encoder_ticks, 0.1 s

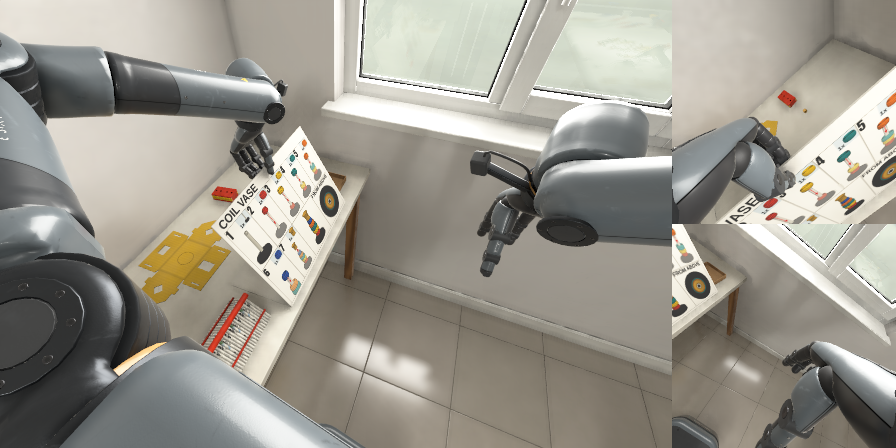R joints 127 58 -118 128 94 -53 87, 483 -49 331, -31 0 -95, 95 0 -31, 96, tips 17 -13 122, 29 106 123, 6 107 125, -18 107 121. L joints 92 91 -109 99 92 -73 118, 544 471 256, 2 -40 -92, 7 -91 40, 2, tips 17 -36 123, 24 -54 125, 6 -54 124, -13 -53 121. Torso joints 736. Base. Head 29 49. Camera 119 38 708, 58 32 -75, 48 -88 0
3498,2710,705,3499,3115,1446,3042,96,17,-13,122,29,106,123,6,107,125,-18,107,121,3094,3083,809,3178,3095,1217,3394,2,17,-36,123,24,-54,125,6,-54,124,-13,-53,121,736,0,0,2048,2373,2602

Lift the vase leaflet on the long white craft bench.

3499,2710,705,3499,3115,1446,3043,96,17,-13,122,29,106,124,6,107,125,-18,107,121,3095,3083,810,3178,3095,1217,3394,13,17,-28,123,25,-65,124,6,-64,124,-14,-64,121,736,0,0,2048,2372,2602
